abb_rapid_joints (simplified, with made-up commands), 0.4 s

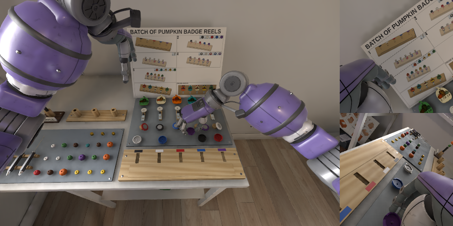R joints 73 37 -48 99 84 -79 -52, 463 -78 38, 1 0 -100, -13 99 0, 26, tips 15 25 124, 24 66 125, 6 66 125, -10 41 61. L joints 90 28 -37 109 39 -109 44, 563 126 236, -1 0 -100, -100 0 1, 96, tips 15 12 123, 21 -106 124, 4 -106 125, -13 -107 122. Torso joints 388. Base. Head 0 50. Camera 177 0 477, 64 0 -77, 0 -100 0
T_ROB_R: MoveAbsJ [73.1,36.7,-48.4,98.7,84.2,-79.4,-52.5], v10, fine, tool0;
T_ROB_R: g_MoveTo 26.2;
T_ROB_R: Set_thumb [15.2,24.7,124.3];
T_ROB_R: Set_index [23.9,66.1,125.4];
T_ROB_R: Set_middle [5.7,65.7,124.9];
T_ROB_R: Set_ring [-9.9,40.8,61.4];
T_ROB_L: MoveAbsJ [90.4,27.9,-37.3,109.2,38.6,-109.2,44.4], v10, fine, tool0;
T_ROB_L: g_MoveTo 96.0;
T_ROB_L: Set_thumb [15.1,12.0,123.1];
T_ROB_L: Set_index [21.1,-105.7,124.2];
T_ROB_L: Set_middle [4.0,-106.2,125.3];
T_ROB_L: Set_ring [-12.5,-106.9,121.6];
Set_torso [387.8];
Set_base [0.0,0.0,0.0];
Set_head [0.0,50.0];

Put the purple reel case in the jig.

T_ROB_R: MoveAbsJ [63.1,51.5,-42.7,112.7,87.8,-75.2,-50.7], v300, fine, tool0;
T_ROB_R: g_MoveTo 11.2;
T_ROB_R: Set_thumb [15.1,29.7,123.6];
T_ROB_R: Set_index [23.5,63.0,124.7];
T_ROB_R: Set_middle [5.7,63.7,124.3];
T_ROB_R: Set_ring [-9.9,41.3,61.0];
Set_base [0.0,-0.1,0.0];
